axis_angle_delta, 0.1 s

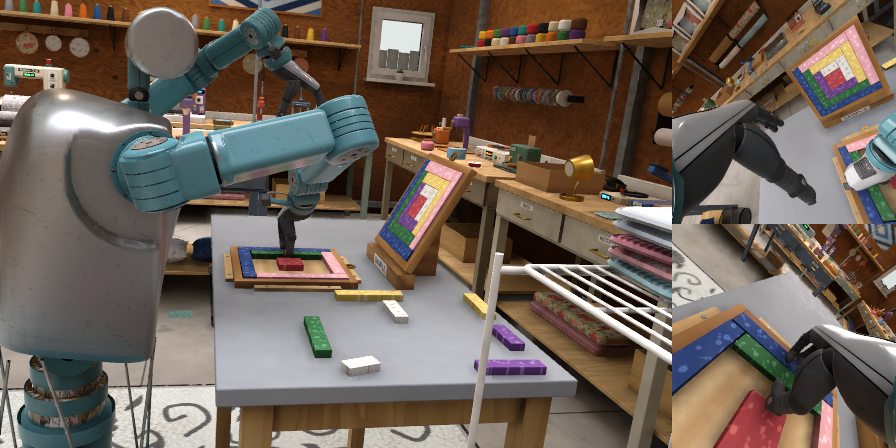R 469 68 16, -3 1 -100, 26 97 0, 21, tips 17 23 106, 17 71 108, 7 45 63. L 510 114 312, 0 0 -100, -100 0 0, 96, tips 15 12 123, 21 -106 124, 4 -106 125. Base. Camera -106 -1160 411, 48 85 -23, 87 -48 8

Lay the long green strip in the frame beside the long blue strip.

right position: 0.0 0.0 0.1; gripper: 2.2; thumb: 0.0 0.0 0.0; index: -0.1 0.1 0.0; middle: 0.0 0.0 0.0
left position: 0.0 0.0 0.0
base: 0.0 0.0 0.0
